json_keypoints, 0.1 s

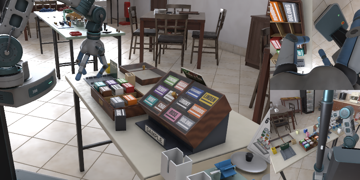R 344 166 194, -12 1 -99, -99 0 12, 48, tips 0 -37 158, 126 0 136, 0 31 157, -126 0 136. Base. Camera 886 -942 594, -27 89 -37, 96 29 1
{"arm": {"points": [358.6, 165.7, 313.5, 377.3, 166.3, 190.2, 309.8, 166.6, 198.7], "thumb": [0.0, -36.5, 157.5], "index": [126.2, 0.0, 135.7], "middle": [0.0, 30.6, 157.3], "ring": [-126.0, 0.0, 135.8]}, "base": [0.0, 0.0, 0.000]}

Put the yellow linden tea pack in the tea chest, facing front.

{"arm": {"points": [359.6, 165.2, 313.3, 378.2, 166.1, 189.9, 310.7, 166.3, 198.5], "thumb": [0.0, -37.3, 157.6], "index": [126.2, 0.0, 135.6], "middle": [0.0, 30.8, 157.3], "ring": [-126.0, 0.0, 135.7]}, "base": [-30.0, -0.8, 0.056]}
